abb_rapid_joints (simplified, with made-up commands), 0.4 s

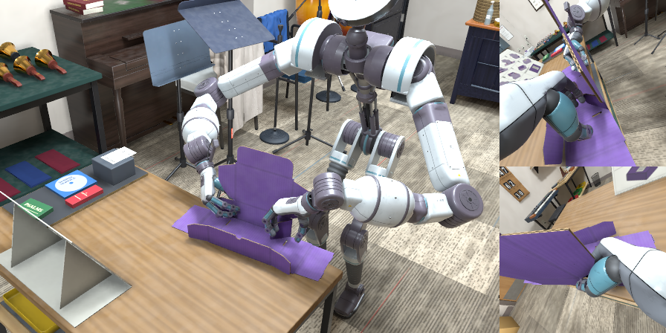R joints 59 55 -48 107 91 -43 44, 646 -114 848, -31 80 -52, 94 17 -30, 0, tips 22 46 153, 29 62 153, 6 69 154. L joints 66 41 -41 105 80 -75 -34, 660 108 864, -3 -5 -100, -20 98 -4, 58, tips 21 -19 153, 30 -97 154, 6 -97 155. Torso joints 445. Base. Camera 1692 750 1841, -68 -52 -52, -62 78 2
T_ROB_R: MoveAbsJ [58.7,54.6,-48.4,106.7,90.5,-43.1,44.1], v10, fine, tool0;
T_ROB_R: g_MoveTo 0.0;
T_ROB_R: Set_thumb [22.0,45.7,153.2];
T_ROB_R: Set_index [28.8,61.8,153.4];
T_ROB_R: Set_middle [6.1,69.4,153.6];
T_ROB_L: MoveAbsJ [65.9,40.7,-41.4,104.9,80.1,-75.1,-34.2], v10, fine, tool0;
T_ROB_L: g_MoveTo 58.0;
T_ROB_L: Set_thumb [20.9,-18.9,152.9];
T_ROB_L: Set_index [29.7,-97.4,154.5];
T_ROB_L: Set_middle [5.7,-97.4,154.5];
Set_torso [444.9];
Set_base [0.0,0.0,0.0];

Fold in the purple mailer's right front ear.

T_ROB_R: MoveAbsJ [58.4,54.2,-48.9,106.0,90.4,-43.3,43.5], v20, fine, tool0;
T_ROB_R: Set_thumb [24.1,72.9,142.8];
T_ROB_R: Set_index [28.7,47.0,146.6];
T_ROB_R: Set_middle [6.4,61.8,149.9];
T_ROB_L: MoveAbsJ [70.6,42.4,-38.9,98.7,80.7,-76.6,-28.0], v300, fine, tool0;
T_ROB_L: g_MoveTo 57.7;
T_ROB_L: Set_thumb [21.0,-18.9,152.9];
T_ROB_L: Set_index [29.9,-97.5,154.3];
T_ROB_L: Set_middle [5.7,-97.5,154.5];
Set_base [0.0,0.1,0.0];
